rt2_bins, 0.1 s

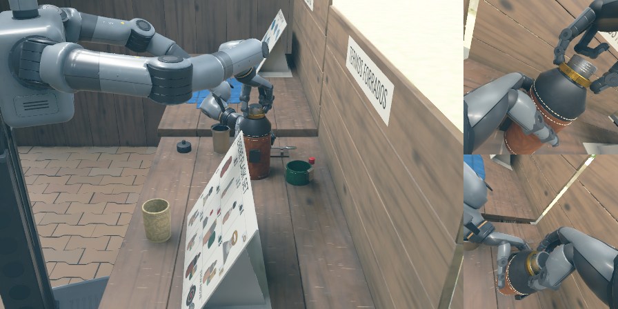R 652 -54 219, -1 -1 -100, 92 40 -1, 54, tips 16 8 123, 26 78 125, 6 80 124, -13 40 67. L 653 -49 112, -10 -93 -36, -99 11 0, 96, tips 17 12 122, 29 -105 124, 6 -100 125, -17 -98 122. Base. Camera 176 -1299 750, 27 85 -46, 95 -31 -1

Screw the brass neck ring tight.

0 128 128 128 128 128 128 158 128 138 126 128 123 127 128 123 127 128 128 127 128 128 128 128 128 128 37 128 128 128 128 128 128 128 128 128 128 128 128 128 128 128
